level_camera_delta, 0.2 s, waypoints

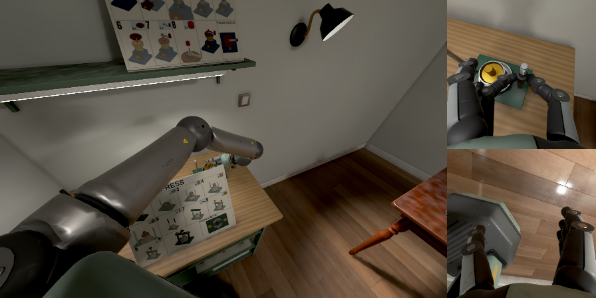R 332 1123 -195, 15 99 4, 69 -7 -72, 126, tips 0 -75 145, 23 74 147, 0 74 147, -23 74 147. L -17 613 619, -44 65 62, 82 1 58, 13, tips 0 17 145, 23 -79 145, 0 -14 146, -23 -79 145. Base. Head 20 41. Camera 1584, 0 65 76, 100 0 0

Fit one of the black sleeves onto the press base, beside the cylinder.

R500500500t500500500i500500500m500500500r500500500 L499505500500500500487t500489496i500500500m500514494r500500500 B500500500
